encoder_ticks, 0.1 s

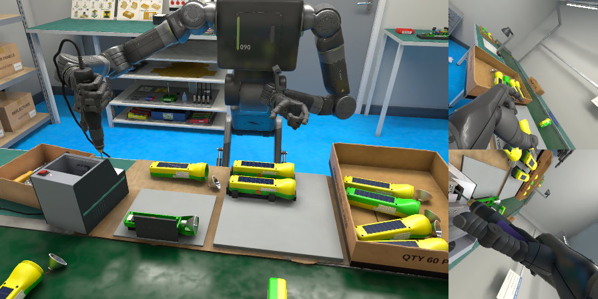R joints 27 60 -11 87 -52 43 23, 593 -390 1027, 99 9 -5, -9 99 -10, 13, tips 123 6 25, 20 37 83, 5 31 82, -13 38 82, -27 34 81. L joints 0 22 -64 130 99 90 -19, 343 105 916, 96 -27 -5, -27 -96 0, 54, tips 15 1 124, 15 -94 125, 6 -43 74, -9 -40 66, -21 -39 59. Torso joints 270. Camera 1252 2 1322, -86 -9 -50, -10 99 1
2361,2735,1920,3039,1462,2537,2308,13,123,6,25,20,37,83,5,31,82,-13,38,82,-27,34,81,2043,2303,1316,3525,3172,3073,1830,54,15,1,124,15,-94,125,6,-43,74,-9,-40,66,-21,-39,59,270

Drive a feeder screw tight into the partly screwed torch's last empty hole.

2359,2735,1916,3036,1461,2539,2309,12,123,6,26,20,35,77,5,30,77,-14,39,77,-27,32,77,2042,2303,1316,3525,3172,3073,1830,54,15,1,124,15,-94,125,6,-43,73,-9,-40,66,-22,-39,59,270
